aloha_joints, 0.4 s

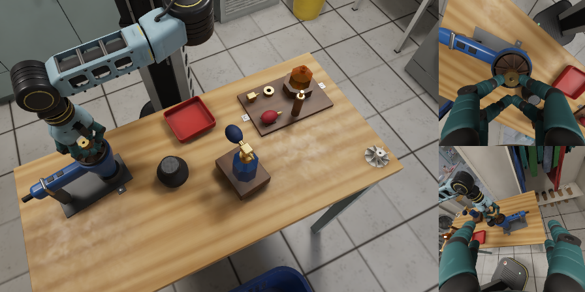R joints -6 61 42 132 100 -82 105, 415 -281 411, 58 56 -60, 44 -83 -34, 112, tips 19 -66 131, 19 66 131, -19 66 131, -19 -66 131. L joints 85 9 -88 69 -95 89 -147, 523 1 199, 0 0 -100, -89 45 0, 19, tips 19 17 130, 19 -18 130, -19 -6 127, -19 6 127. Torso joints 821. Base. Camera 833 353 824, -46 -6 -89, -7 100 -4
[1.487, 0.157, -1.542, 1.202, -1.653, 1.557, -2.569, 0.17, 0.019, 0.017, 0.130, 0.019, -0.018, 0.130, -0.019, -0.006, 0.127, -0.019, 0.006, 0.127, -0.102, 1.070, 0.728, 2.312, 1.753, -1.423, 1.830, 1.00, 0.019, -0.066, 0.131, 0.019, 0.066, 0.131, -0.019, 0.066, 0.131, -0.019, -0.066, 0.131, 0.821, 0.000, 0.000, 0.000]

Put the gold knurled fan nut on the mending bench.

[1.459, 0.196, -1.509, 1.310, -1.686, 1.581, -1.499, 0.03, 0.019, 0.002, 0.125, 0.019, 0.006, 0.120, -0.019, 0.006, 0.120, -0.019, -0.006, 0.120, -0.103, 1.069, 0.727, 2.312, 1.752, -1.422, 1.829, 1.00, 0.019, -0.066, 0.131, 0.019, 0.066, 0.131, -0.019, 0.066, 0.131, -0.019, -0.066, 0.131, 0.821, 0.000, 0.000, 0.000]
